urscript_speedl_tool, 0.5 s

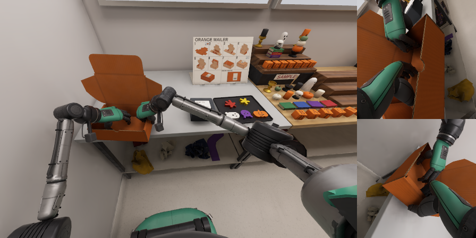R -136 446 388, 3 94 34, -100 1 4, 5, tips 22 31 126, 22 51 126, 4 51 113, -10 49 115, -25 49 110. L -278 461 368, -15 96 24, -80 2 -60, 67, tips 15 -6 125, 22 -88 125, 4 -87 126, -12 -88 122, -27 -90 109. Base. Head -9 40. Camera 1279, 2 74 67, 100 -2 0

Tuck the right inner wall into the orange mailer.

speedl(in_tool([-0.014, -0.002, -0.003, -0.16, -0.38, 0.02]), a=5) # right
rq_move(254) # right
set_thumb([0.008, 0.065, -0.045]) # right
set_index([-0.006, -0.051, -0.028]) # right
set_middle([0.000, 0.013, 0.017]) # right
set_ring([-0.005, 0.016, 0.012]) # right
set_little([-0.001, 0.001, -0.002]) # right
speedl(in_tool([0.000, 0.000, 0.000, 0.00, 0.00, 0.00]), a=5) # left
rq_move(125) # left
set_thumb([0.002, -0.001, -0.001]) # left
set_index([-0.001, 0.002, -0.001]) # left
set_middle([0.000, 0.000, 0.000]) # left
set_ring([0.000, 0.000, 0.000]) # left
set_little([0.000, 0.000, 0.000]) # left
set_base([0.000, 0.000, -0.002])
set_head([0.00, 0.00])
